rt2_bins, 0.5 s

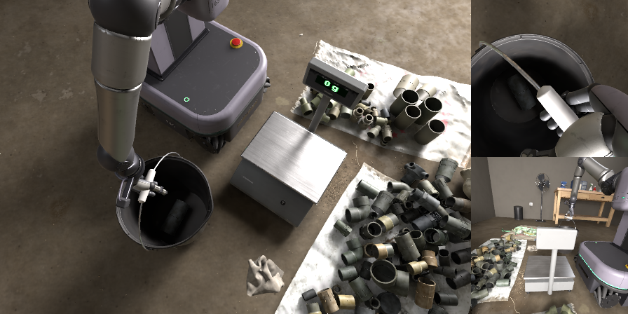R 249 -462 382, 60 24 -77, -71 -28 -64, 36, tips 13 15 105, 18 63 105, 3 64 106, -10 64 102. Camera 541 -517 1136, -23 30 -93, 82 57 -1

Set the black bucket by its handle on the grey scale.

0 128 128 128 128 128 128 177 128 132 128 128 124 128 128 123 128 128 125 128
